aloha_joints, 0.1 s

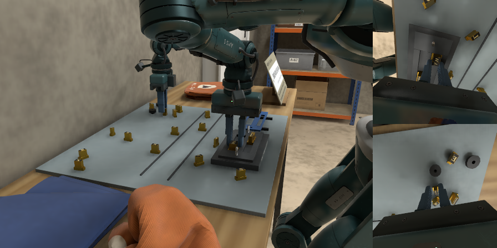R joints 83 19 -104 54 -86 73 -152, 592 -160 35, 0 1 -100, 13 -99 -1, 18. L joints 88 27 -113 127 -106 71 13, 293 71 47, 0 -1 -100, 100 1 0, 16. Torso joints 395. Base. Camera 144 796 355, 33 -88 -34, -94 -35 -1
[1.544, 0.472, -1.980, 2.208, -1.857, 1.242, 0.228, 0.15, 1.446, 0.332, -1.808, 0.945, -1.497, 1.273, -2.659, 0.16, 0.395, 0.000, 0.000, 0.000]

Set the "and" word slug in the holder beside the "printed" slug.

[1.544, 0.472, -1.980, 2.208, -1.856, 1.243, 0.228, 0.10, 1.443, 0.331, -1.808, 0.943, -1.499, 1.270, -2.660, 0.16, 0.396, 0.000, 0.000, 0.000]
